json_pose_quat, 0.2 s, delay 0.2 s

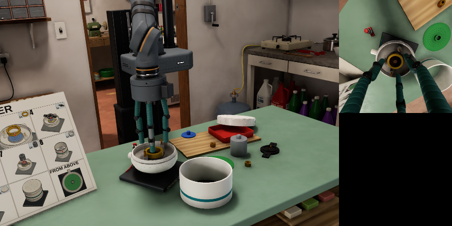R 590 -245 109, 0 0 -100, -2 100 0, 68. Camera 1381 -588 499, -84 43 -33, 47 88 -6
{"arm": {"position": [0.590, -0.245, 0.109], "rotation": [0.002, 0.011, -1.000, 0.000], "gripper": 0.068}}

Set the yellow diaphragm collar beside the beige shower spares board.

{"arm": {"position": [0.590, -0.245, 0.082], "rotation": [-0.001, 0.011, -1.000, -0.003], "gripper": 0.047}}
